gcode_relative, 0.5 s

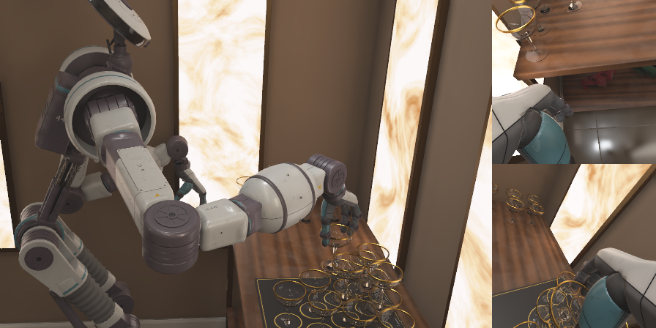R 632 -460 978, 0 0 -100, 90 44 0, 74, tips 21 10 154, 30 105 155, 6 103 154. L 365 209 747, -42 -26 -87, -89 -8 46, 119, tips 21 14 152, 30 -130 154, 6 -130 154. Base. Camera -86 -1654 1732, 32 87 -38, 94 -33 4

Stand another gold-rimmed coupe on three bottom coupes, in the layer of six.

T1 G91 G1 X2.0 Y-6.3 Z-12.3 A0.0 B0.0 C0.0 S59.3
